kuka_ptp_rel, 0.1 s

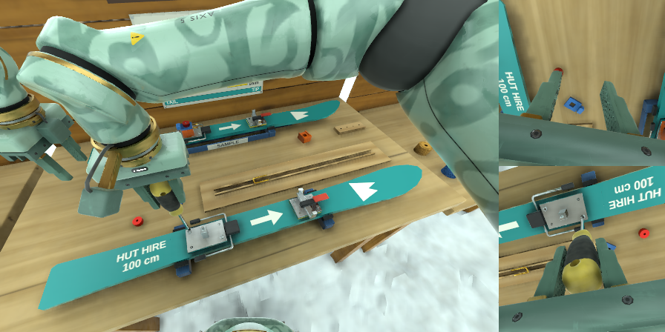R joints 120 -13 -94 89 -99 98 -127, 328 143 221, 1 0 -100, -28 96 -1, 33. L joints 86 73 -66 111 137 -130 -6, 427 391 196, 0 1 -100, 100 2 0, 46. Torso joints 313. Base. Head 0 49. Camera 152 0 507, 66 0 -75, 0 -100 0

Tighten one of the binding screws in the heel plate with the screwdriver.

R: PTP_REL {A1 -0.22, A2 -0.07, A3 -0.16, A4 0.04, A5 -0.12, A6 -0.20, A7 0.17}
R: GRIP(0.0)
